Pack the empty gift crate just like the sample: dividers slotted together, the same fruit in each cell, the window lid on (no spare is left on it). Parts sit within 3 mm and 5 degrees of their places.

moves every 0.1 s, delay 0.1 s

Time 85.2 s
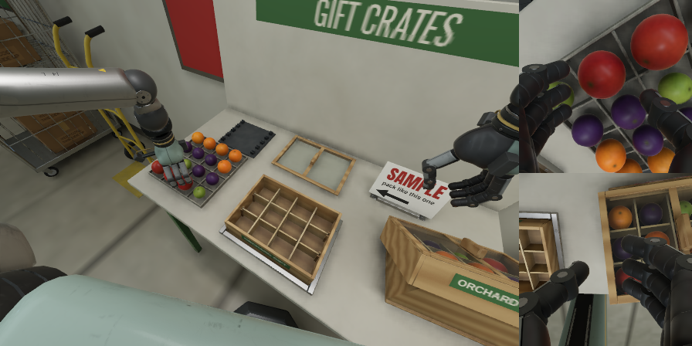C550 R595585312500600500590500456030t500476644i523523646m500523646r477523646e628505246 L431634361500600501464499593064t500542645i523460646m500460647r477460646e385535310

L500506498t500496500i500504500m500503500r500503500
L500519497500500501500t500493500i500507500m500507500r500507500
L500524497499500502500t500490500i500510500m500510500r500510500
L500517498t500498500i500501500m500501500r500501500
L500509499t500494499i500503500m500503500r500502500
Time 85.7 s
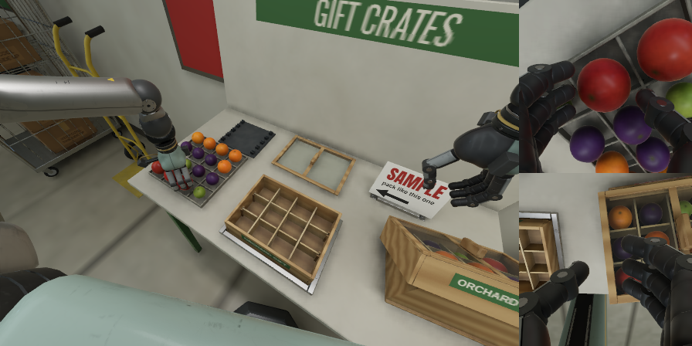C550 R595585312500600500590500456030t500476644i523523646m500523646r477523646e628505246 L431641361499600500463500593053t500537645i523466647m500466647r477466646e386537312

Lt500492498i500503499m500504499r500503499
Lt500489498i500505499m500507499r500505499
hold
L500499499t500490499i500504500m500510499r500504500
L500497499i500504500m500512498r500504500
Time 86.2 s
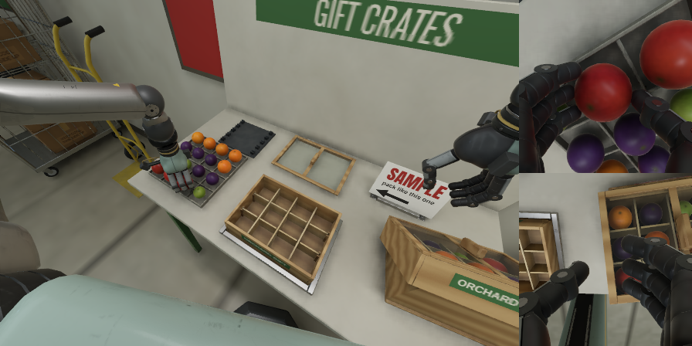C550 R595585312500600500590500456030t500476644i523523646m500523646r477523646e628505246 L431643361499600500463500593050t500532644i523471646m500464647r477470645e386539313

L500491499m500513498r500504500
L500482499t500491498i500503500m500514498r500504500
L501471498t500490498
L501458498500499500500
L506457494501495500500
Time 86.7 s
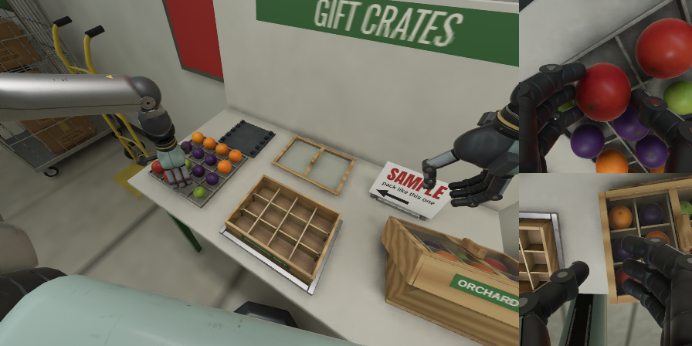C550 R595585312500600500590500456030t500476644i523523646m500523646r477523646e628505246 L431636360499600500463500593048t500531645i523474646m500466647r477473646e385536311

L516466488501489500500
L523480483501484501500
L526491482501482501500e511491507
L527498482501482501500e511492508
L526500481501482500500e514492509
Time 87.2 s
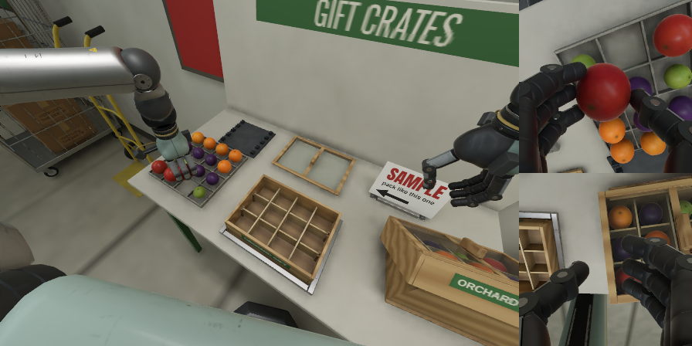C550 R595585312500600500590500456030t500476644i523523646m500523646r477523646e628505246 L440622355498600502443497582047t500531645i523475646m500466647r477473646e386530310

L526500481501482500500e517487509
L526499481501482501500e521487511
L526498481501482501500e521493512
L527499481501482501500e519494512
L526499481501482500500e522495512
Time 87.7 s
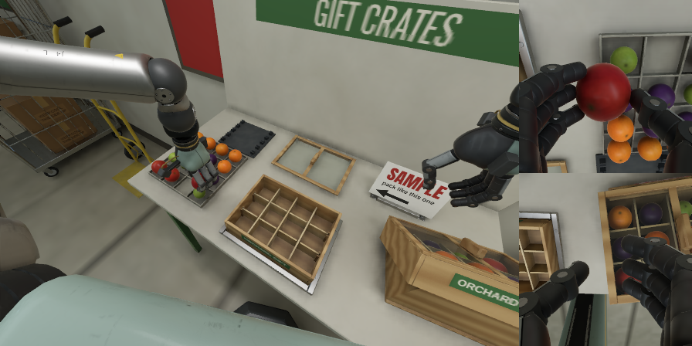C550 R595585312500600500590500456030t500476644i523523646m500523646r477523646e628505246 L454622345495600503419494558047t500531645i523475646m500466647r477473646e395524315

L526499481501482501500e526488511
L526499481500481501500e530486510
L526499481500481501500e530489510
L526499481501482501500
L526500481500482501500
